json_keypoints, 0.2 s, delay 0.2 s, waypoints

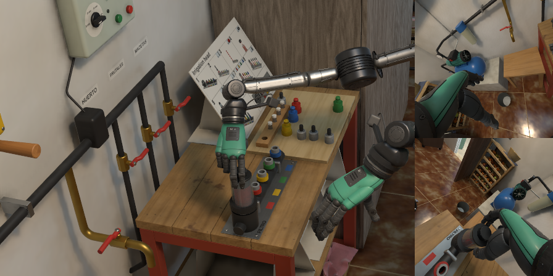R 640 -82 929, 3 1 -100, 12 99 2, 61, tips 14 9 124, 24 85 125, 6 85 125, -10 40 66, -22 40 59. L 428 305 1075, 0 0 -100, -99 -17 0, 96, tips 15 12 123, 21 -106 124, 4 -106 125, -13 -107 122, -28 -104 102. Base. Camera 594 1346 1970, 7 -84 -54, -99 -1 -11
{"right": {"points": [637.1, -83.3, 1048.7, 635.4, -122.2, 928.1, 645.1, -41.4, 929.4], "thumb": [14.3, 8.5, 124.4], "index": [23.6, 85.1, 125.3], "middle": [6.2, 84.8, 124.9], "ring": [-9.6, 40.1, 65.7], "little": [-21.9, 39.7, 58.6]}, "left": {"points": [428.4, 304.6, 1194.7, 370.6, 295.5, 1074.9, 485.0, 314.6, 1074.4], "thumb": [15.1, 12.0, 123.1], "index": [21.1, -105.7, 124.2], "middle": [4.0, -106.2, 125.3], "ring": [-12.5, -106.9, 121.5], "little": [-28.1, -104.4, 102.2]}, "base": [0.0, 0.0, 0.000]}

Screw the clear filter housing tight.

{"right": {"points": [637.6, -83.3, 1048.3, 635.9, -122.4, 927.9, 646.5, -42.8, 928.7], "thumb": [14.9, 10.2, 124.4], "index": [23.6, 83.7, 125.3], "middle": [6.2, 83.4, 124.8], "ring": [-9.6, 40.1, 65.5], "little": [-20.9, 38.7, 59.4]}, "left": {"points": [428.2, 304.5, 1195.0, 370.4, 295.3, 1075.2, 484.8, 314.5, 1074.7]}, "base": [-0.1, -0.1, 0.001]}
